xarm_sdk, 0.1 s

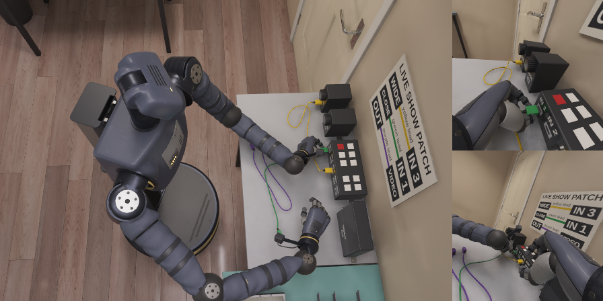R 588 9 994, -17 63 -76, 28 77 57, 13, tips 15 27 124, 15 67 125, 7 44 74, -10 40 66, -22 39 60. L 612 302 839, 69 26 -67, 38 -92 4, 6, tips 13 -32 124, 16 -60 126, 6 -45 63, -10 -43 56, -22 -42 51. Base. Camera 388 -414 2322, -9 37 -93, 95 31 3
right.set_servo_cartesian([588.2, 9.1, 994.1, 143.0, -17.7, 173.1])
right.set_gripper_position(119)
right.move_thumb(15.3, 26.8, 123.8)
right.move_index(15.1, 66.7, 125.2)
right.move_middle(6.7, 43.8, 74.1)
right.move_ring(-10.1, 39.9, 66.0)
right.move_little(-21.5, 38.6, 59.6)
left.set_servo_cartesian([611.9, 302.3, 839.4, 177.0, -47.7, 24.8])
left.set_gripper_position(49)
left.move_thumb(13.0, -32.0, 123.9)
left.move_index(15.7, -59.9, 125.7)
left.move_middle(6.2, -45.1, 62.9)
left.move_ring(-10.5, -42.5, 56.1)
left.move_little(-22.0, -41.6, 50.9)
base.move(0.0, 0.0, 0.0)

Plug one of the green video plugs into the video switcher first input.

right.set_servo_cartesian([589.4, 9.2, 993.3, 143.0, -17.8, 173.1])
right.set_gripper_position(115)
right.move_thumb(15.4, 27.7, 123.8)
right.move_index(15.0, 65.5, 125.1)
right.move_middle(6.2, 43.5, 73.8)
right.move_ring(-10.1, 40.0, 65.6)
right.move_little(-21.3, 38.6, 59.7)
left.set_servo_cartesian([619.6, 303.8, 839.3, 174.8, -47.9, 27.5])
left.set_gripper_position(0)
left.move_thumb(19.4, -66.1, 108.9)
left.move_index(22.5, -25.7, 108.0)
left.move_middle(6.2, -45.1, 62.8)
left.move_ring(-10.7, -42.7, 55.8)
left.move_little(-21.4, -41.1, 51.3)
base.move(0.1, 0.0, 0.0)
